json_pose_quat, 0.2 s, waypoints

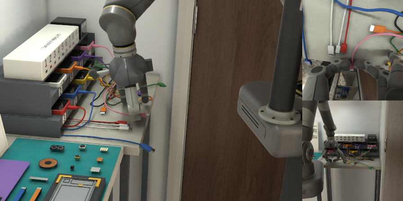R 228 431 870, 2 -18 -98, 99 -10 4, 8, tips 0 -18 158, 30 104 171, 0 14 160, -30 96 175. Base. Camera -944 607 1415, 90 -17 -39, -17 -99 4
{"arm": {"position": [0.228, 0.431, 0.870], "rotation": [0.075, 0.740, 0.666, -0.053], "gripper": 0.008, "thumb": [0.000, -0.018, 0.158], "index": [0.030, 0.104, 0.171], "middle": [0.000, 0.014, 0.160], "ring": [-0.030, 0.096, 0.175]}, "base": [0.000, 0.000, 0.000]}

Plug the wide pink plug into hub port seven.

{"arm": {"position": [0.230, 0.429, 0.880], "rotation": [0.107, 0.722, 0.682, -0.044], "gripper": 0.000, "thumb": [0.000, -0.010, 0.154], "index": [0.030, 0.095, 0.175], "middle": [0.000, 0.002, 0.154], "ring": [-0.030, 0.093, 0.177]}}
